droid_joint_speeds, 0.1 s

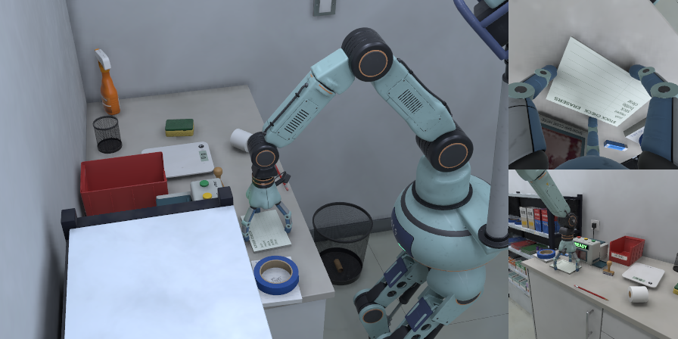R joints 2 27 105 1 40 -96, 468 -15 910, 0 0 -100, -6 100 0, 117, tips 0 -66 148, 58 33 147, -59 33 147. Torso joints 272. Camera 744 1243 2048, -16 -79 -59, -98 21 -2

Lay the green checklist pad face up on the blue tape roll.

[-0.09, -0.22, -0.10, -0.02, 0.32, 0.15, 0.29, 0.000, 0.000, 0.000, 0.000, 0.000, 0.000, 0.000, 0.000, 0.000, 0.001]
